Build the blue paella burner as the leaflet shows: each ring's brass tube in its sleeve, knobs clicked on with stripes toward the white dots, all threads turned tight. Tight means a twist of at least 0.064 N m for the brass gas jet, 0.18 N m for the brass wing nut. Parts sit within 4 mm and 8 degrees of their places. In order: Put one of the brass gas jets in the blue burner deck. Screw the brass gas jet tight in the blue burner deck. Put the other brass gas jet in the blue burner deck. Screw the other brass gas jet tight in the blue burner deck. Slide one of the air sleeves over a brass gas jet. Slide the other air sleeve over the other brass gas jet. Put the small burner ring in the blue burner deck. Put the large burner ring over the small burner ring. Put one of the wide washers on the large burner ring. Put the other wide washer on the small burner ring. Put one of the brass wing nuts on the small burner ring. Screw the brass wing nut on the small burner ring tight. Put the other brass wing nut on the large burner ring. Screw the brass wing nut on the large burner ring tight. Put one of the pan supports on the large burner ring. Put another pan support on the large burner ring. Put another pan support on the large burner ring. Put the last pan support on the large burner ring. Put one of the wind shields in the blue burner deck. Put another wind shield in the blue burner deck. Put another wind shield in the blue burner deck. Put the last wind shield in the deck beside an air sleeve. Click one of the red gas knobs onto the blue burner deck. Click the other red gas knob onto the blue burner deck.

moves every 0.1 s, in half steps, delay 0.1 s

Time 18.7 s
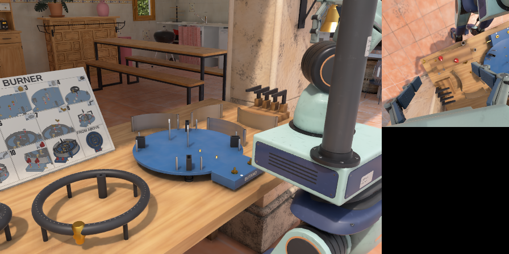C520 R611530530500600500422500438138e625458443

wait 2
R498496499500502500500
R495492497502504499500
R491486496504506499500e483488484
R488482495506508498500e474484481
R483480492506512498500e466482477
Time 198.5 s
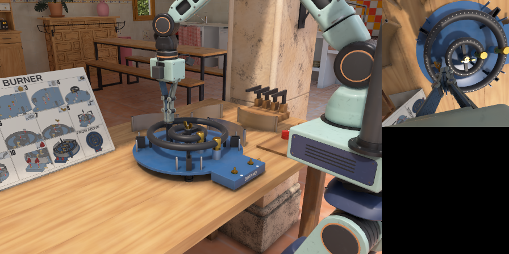C520 R480585506501600501576500435000e550468485

R470500534
R492500536
R513500536
R529500533
R536500529
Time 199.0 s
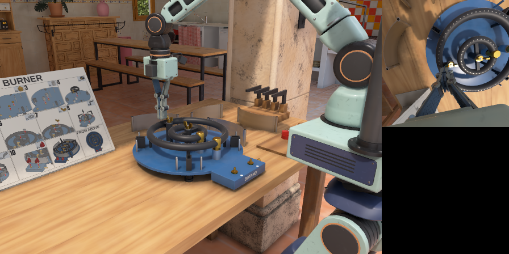C520 R477585514500600501576500435000e550471489

R538500508
R535500484
R531500472
R534500465
R523502458
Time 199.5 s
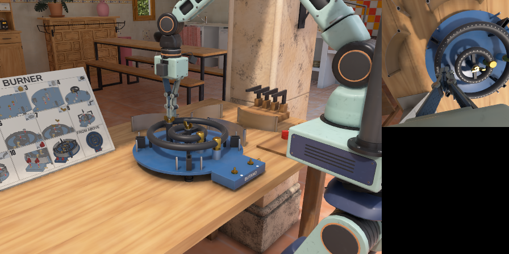C520 R486585514500600501575501434000e555465487

R489500462
R470502463
R465500466
R478494481
R493490496
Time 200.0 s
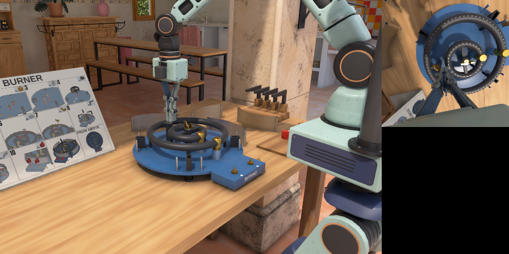C520 R483585505500600501576501435000e553466484

R498484501
R499484504501498502524
R499488525500484500500
R498492544500474500500
R498496536500482500500
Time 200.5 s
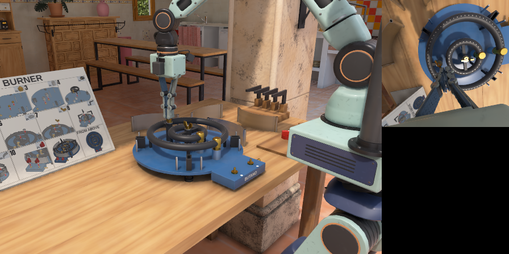C520 R482581508500600501581501441013e554466486

hold
R499500498500498500500
hold
hold
hold
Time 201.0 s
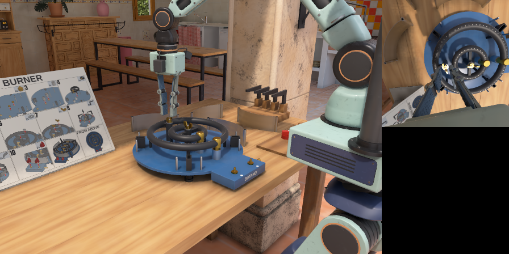C520 R481581511500600501584501446024e554467487

hold
hold
R501500502
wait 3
R500504500500482500500
R500508500500466500500
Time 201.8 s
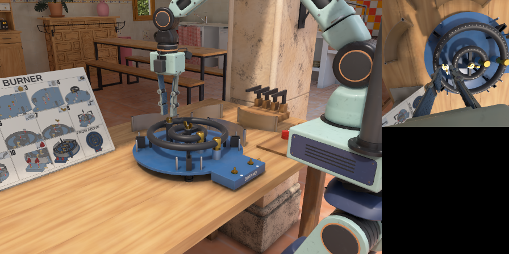C520 R481581511500600501587501450024e554467487

R502516499500474500500
R502520499500490500476
R500514500
hold
R500500500
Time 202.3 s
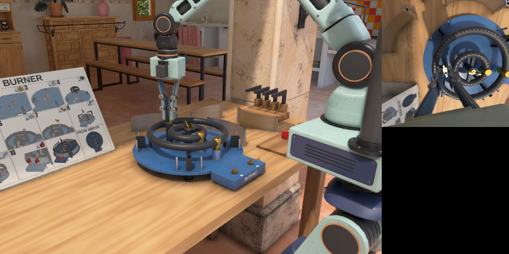C520 R482585511500600501592500461006e553468489

hold
hold
R500500500500506500500
R500500500500536500500
R500500500500566500500
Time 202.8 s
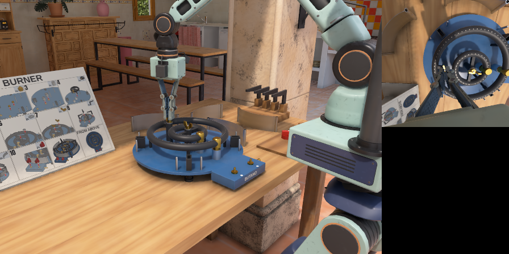C520 R482585511500600501587501450003e553468488

R500500500500580500500
R500500500500584500500
R500500500500584500500
R502500499500582500500
R502500499500576500500
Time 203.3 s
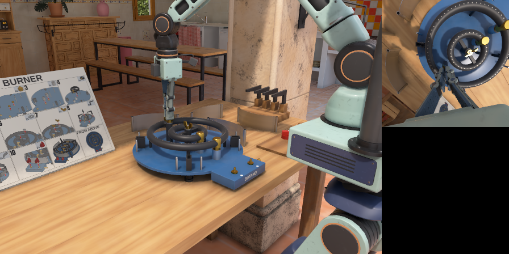C520 R481585512500600501528501404003e550467483

R502500499500572500500
R502500499500568500500
R502500499500568500500
R501500498500570500500
R501500498500564500500
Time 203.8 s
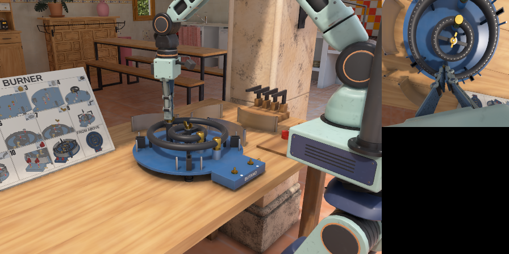C520 R481585512500600501470501405003e548467479

R501500498500540500500
R501500498500516500500
hold
hold
R501500498500502500512
hold
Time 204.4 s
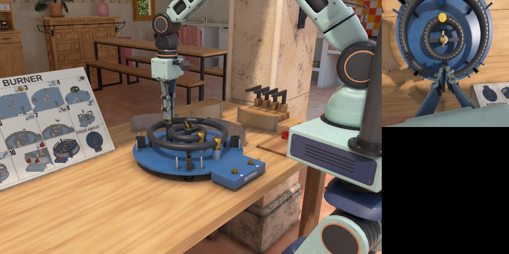C520 R481585512500600501448501415003e547467477

hold
hold
R500492500
R500478500
R512470511500504500504
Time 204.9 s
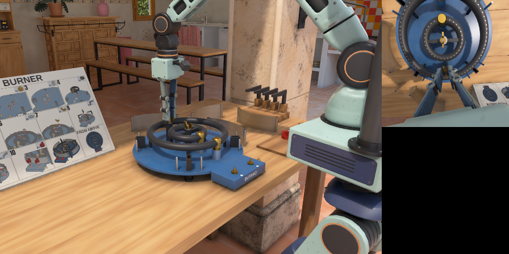C520 R482583511500600501447501415018e548466476

R533474528500512500500
R560482549500524500500
R582486568500534500500
R596490580500540500500
R601492581500544500500
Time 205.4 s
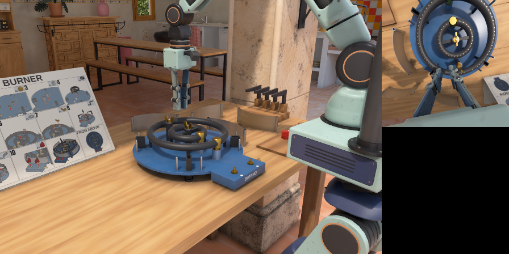C520 R493578522500600502434501425022e555462478

R601492583500546500500
R601494583500548500500
R599496583500550500500
R601496583502552499500
R602494585502552499500
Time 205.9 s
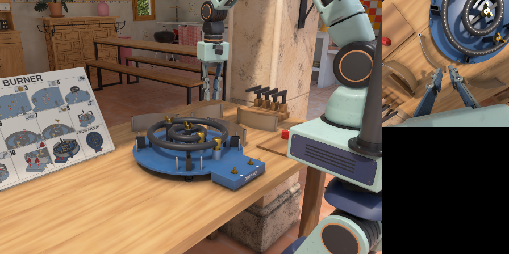C520 R524576547499600502406500465022e566458485

R599494582502552499500
R601496583499552498500
R601496583500552500500
R599496583502550499500
R601494583502550499500e509524543
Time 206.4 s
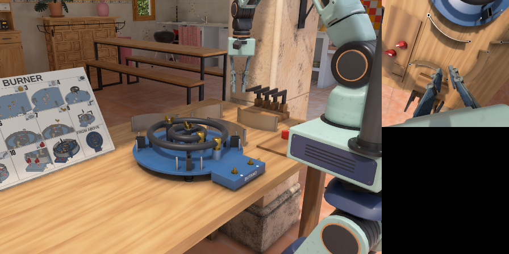C520 R548575568500600502400500509022e570461493

R599494582502548499500
R601496583501548498500
R602498585501546498500
R601500583502542499500
R587504570502536499500
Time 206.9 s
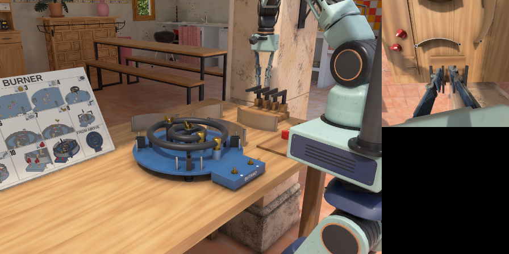C520 R578573593502600502417500556022e576472511

R568510555502528499500
R542516536502516499500
R520520517
R503516503504502499500
R498508499
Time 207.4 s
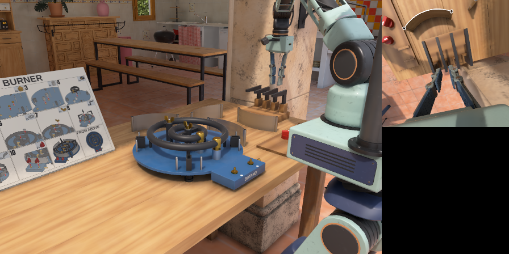C520 R592577604502600502428500569022e580479519

hold
hold
hold
R500522500
R499542498
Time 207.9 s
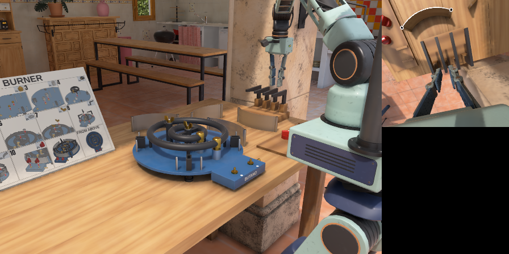C520 R591577603503600504428499570022e579479518

R499546498498498499500
R498534501498498501478
R500518500500500500500
R500506500
hold
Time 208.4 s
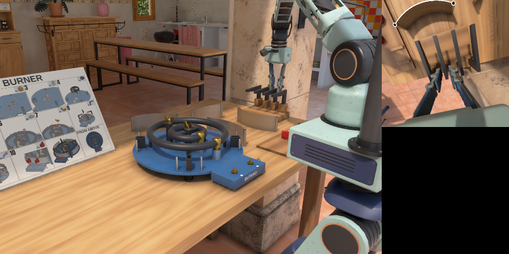C520 R591587603503600502428500569022e579483521

hold
hold
hold
hold
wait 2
R500480500
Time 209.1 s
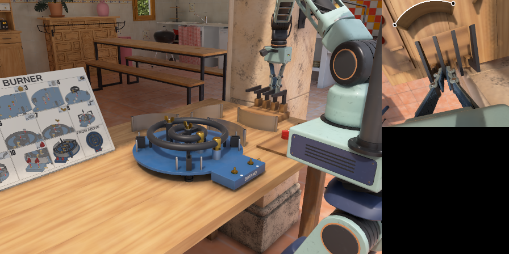C520 R591586603503600503428500569007e579483521

R500460500
R499444498
R495440497
R479452485500496500500
R457470469500490500500
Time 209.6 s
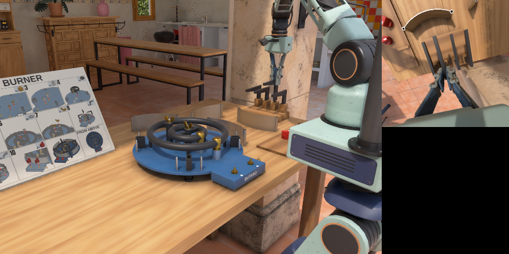C520 R589574602503600503427500568007e579477516

R429484448500484500500
R405486432498480501500
R394490423498476501500
R391492419498474501500
R391494419496474501500
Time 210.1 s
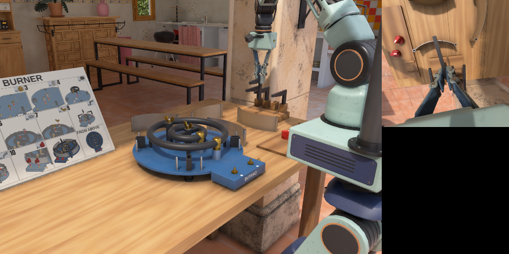C520 R568571586502600504416500555007e572468504

R392496421496472501500
R389496420498470501500
R389496420499472502500
R391494419499472502500
R392496421498472501500
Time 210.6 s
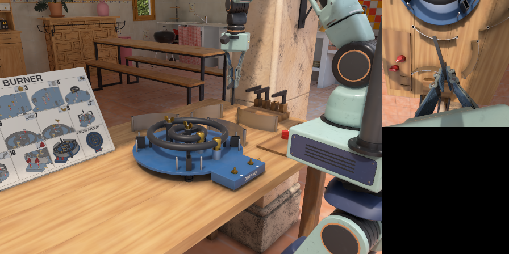C520 R538570564501600503405500531007e566461489

R392496421498472501500
R389498420496472501500
R389500420498474501500e464506469
R396502424499478502500e462510471
R413506436499482502500
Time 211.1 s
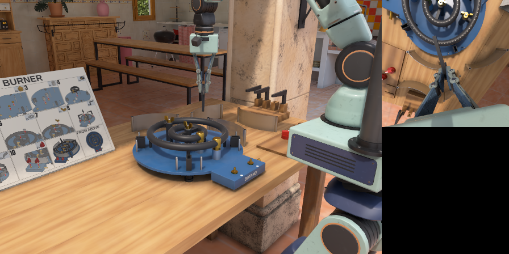C520 R508570542500600502400500506007e558460480

R437510454498486501500
R464518475
R487522491
R500512500
R502502501501500502500
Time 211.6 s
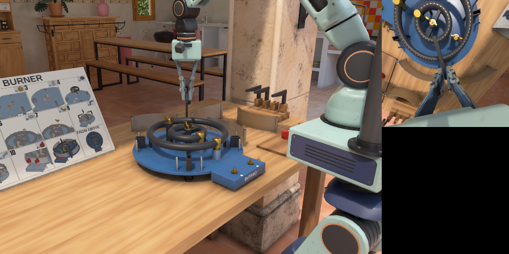C520 R496574533500600501400500498007e552464477

hold
hold
R500506500
R500512500500498500500
R502516499
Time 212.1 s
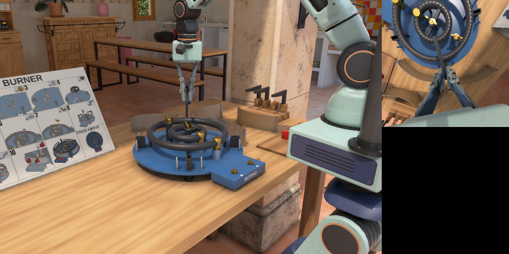C520 R496575533499600502400499498007e552463477

R502514499
R500512500
hold
R500512500499500498500
hold
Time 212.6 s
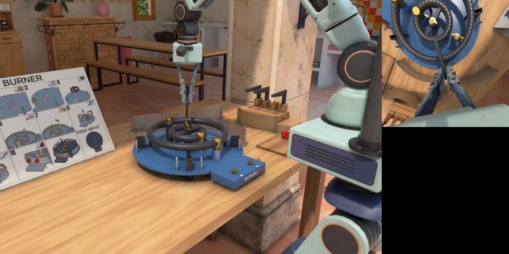C520 R496576533499600502400499497007e551464477

R500510500
R500502500
R500492500
R500490500
hold
hold
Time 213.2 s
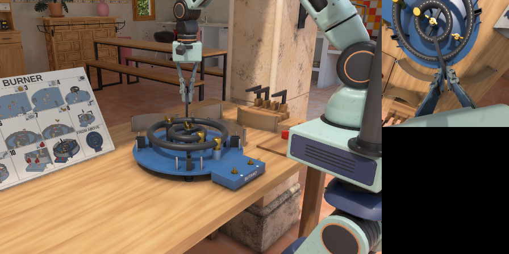C520 R496575533499600502400499497007e552464477

hold
R502502499
R502506499
R502512499
R502514499
hold
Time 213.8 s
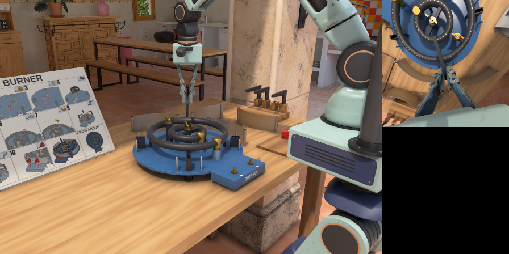C520 R497577533500600502400500497007e551464477

R500502500
hold
hold
R500516500
R500532500
R500536500
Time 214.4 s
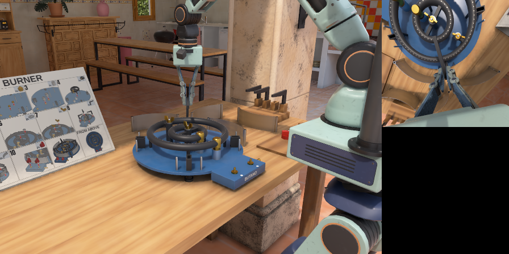C520 R497579533499600502400499497007e550465478

R499528498500500500514
R499516498
hold
hold
hold
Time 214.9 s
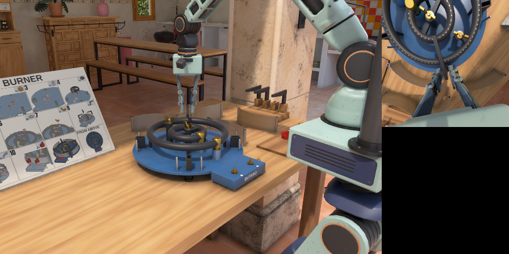C520 R496586533499600502400499497021e548467479

hold
R500480500
R502460501
R508458506500502500500
R520468513500504500500
R548478530500508500500
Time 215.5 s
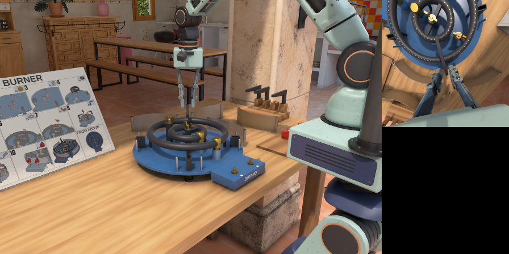C520 R497579533499600502400499497021e551465478

R576484546500514500500
R598488559500520500500
R606492565499524498500
R611494567499526498500
R612496569502526499500
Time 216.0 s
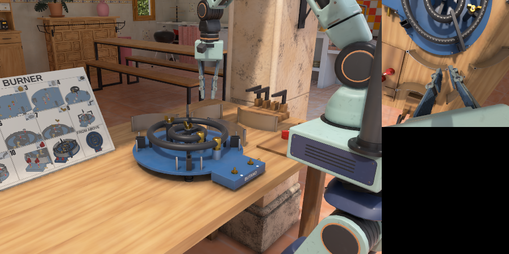C520 R518575546500600502401499512021e560460482

R611496567502526499500
R611496565501526498500
R611496567501528498500
R612498569500528500500
R611498567500528500500
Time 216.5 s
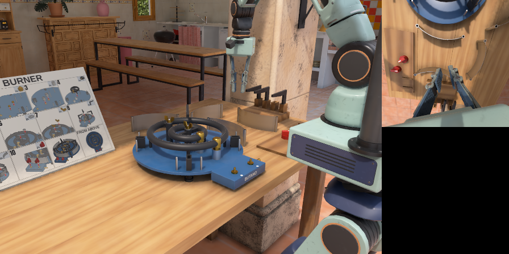C520 R548574565501600503407500537021e568460490

R610496568501526498500
R611496567501526498500
R609500566502526499500
R611502565502524499500
R606504565502522499500
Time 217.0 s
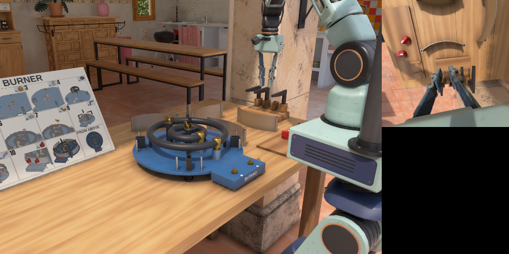C520 R579573584502600502419500559021e576465503

R586508552502516499500
R561512536502510499500
R530516518501506498500
R510520507
R501514502
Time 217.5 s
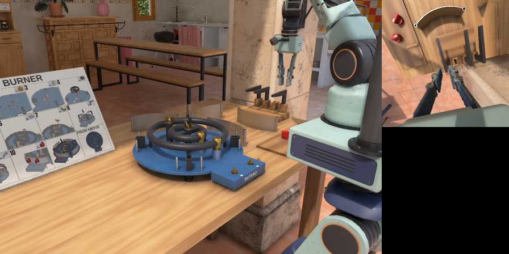C520 R599576596502600502428500569021e583473514

hold
hold
hold
R499520498
R499540498
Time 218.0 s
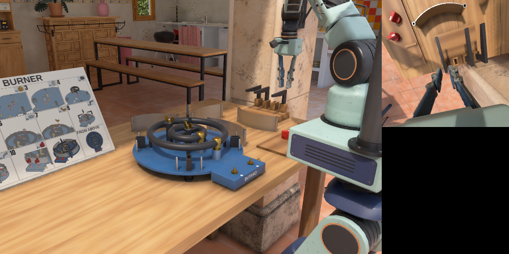C520 R599579596503600503428500569021e582474515

R500544500
R498534501500500500478
R499520498
hold
R500500500
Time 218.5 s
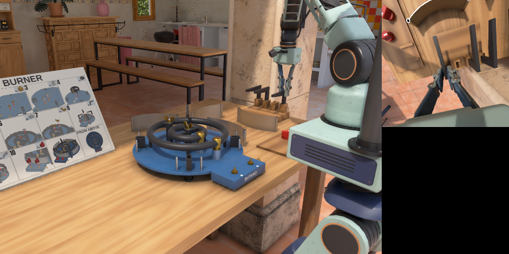C520 R599587596503600503428500569008e582477517

hold
hold
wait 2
R500478500
R500458500
R500442500
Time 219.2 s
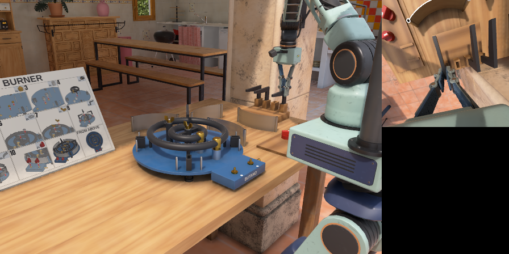C520 R599585596503600502428501569007e582476517

R497436497500498500500
R482422489500486500500
R463416473500474500500e489460455
R434426453498464501500
R410446435498458501500
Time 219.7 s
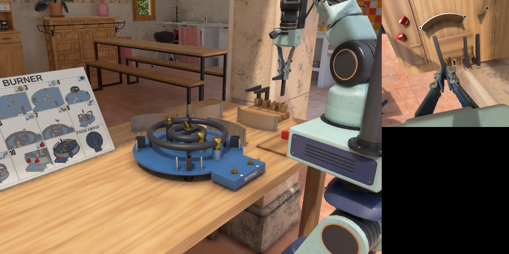C520 R595566593502600503421500562007e581468508

R395466426498454501500
R392482423498452501500
R390494424498450501500
R392498423498450501500
R392498423496448501500
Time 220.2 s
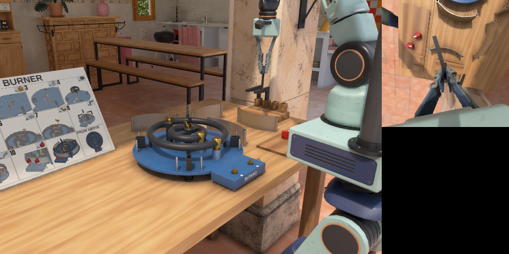C520 R565558571501600504402501518007e578455487

R389498420496446501500
R390498422498446501500
R390498422498446501500
R392500423498446501500
R392500423498444501500
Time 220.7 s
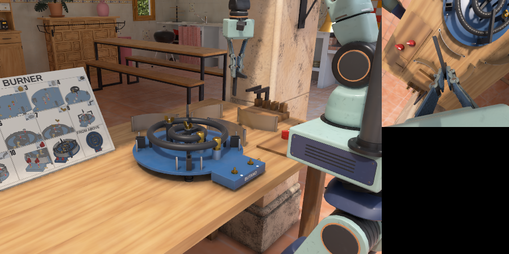C520 R538558552500600503404501473007e575452479

R392498423498446501500
R392498423498446501500
R390500424498446501500
R392500423498446501500
R392500423499448502500
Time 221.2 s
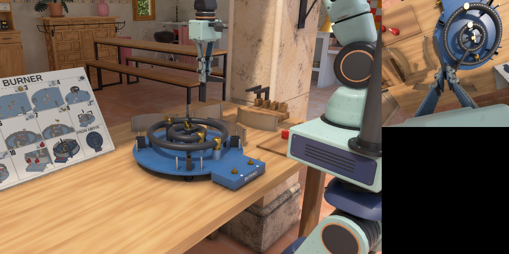C520 R505558528500600502434501425007e566455474

R390500424499450502500
R392504423498452501500
R395510425498452501500
R395520425500454500500
R398532428501456502500
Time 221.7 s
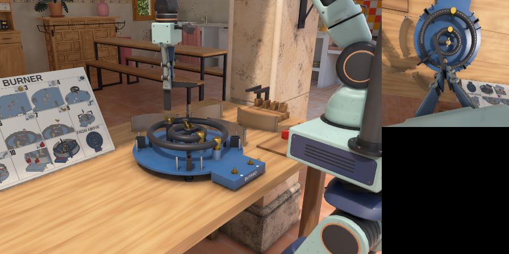C520 R479559509500600500472500404007e554461474

R421552444499464502500
R450562465499472502500
R477552484499484502500
R493532496501494502500
R502514501
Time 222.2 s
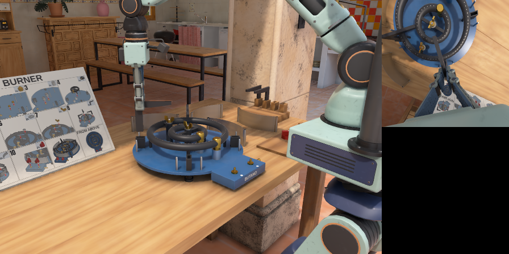C520 R460573495500600500502500400007e540472474

hold
hold
hold
R501506502
R501512502
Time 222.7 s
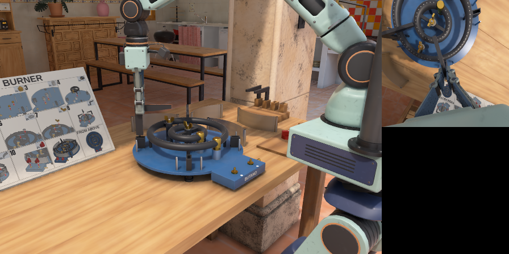C520 R461574496499600500502500400007e540472474

R501518502
R500516500
hold
R500512500
hold
hold
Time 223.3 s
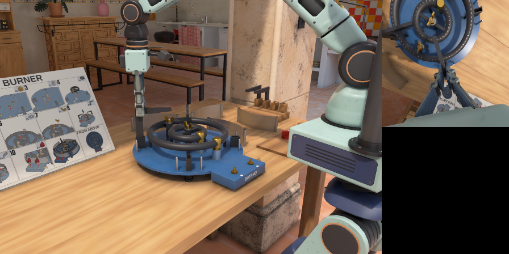C520 R461576496499600500502500400007e539473474

R500502500
R500494500
R500492500
R500492500
hold
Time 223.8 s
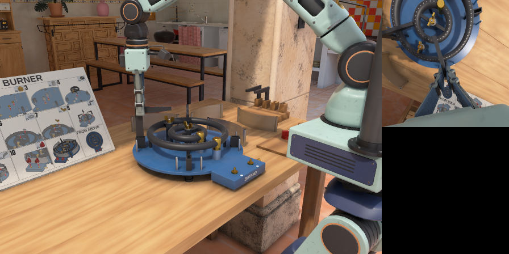C520 R461576496499600500502500400007e540473474

hold
R500500500
R500504500502498499500
R500512500e493502492
R500514500
R500510500
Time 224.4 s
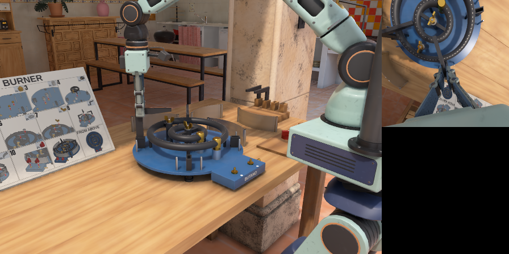C520 R461578496500600501503501400007e539473473

hold
hold
hold
R502516499
R502532499
R500536500
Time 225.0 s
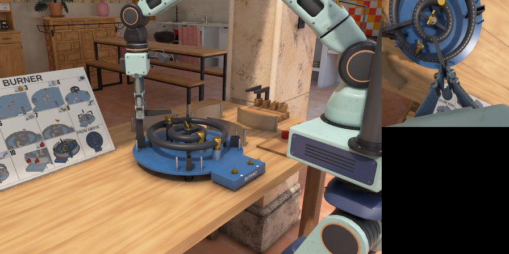C520 R461579496500600501503501400007e538474473

R500528500500500500514
R500516500
hold
hold
hold
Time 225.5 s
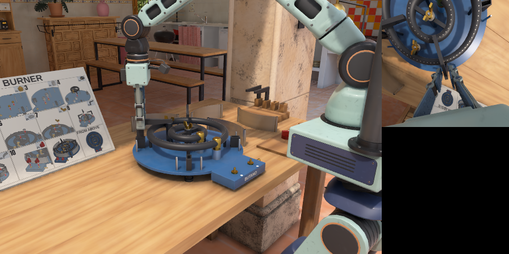C520 R461586496500600501503501400021e536476474

hold
R500478500
R502460501
R509458508500504500500
R520468517500510500500
R545478541500522500500
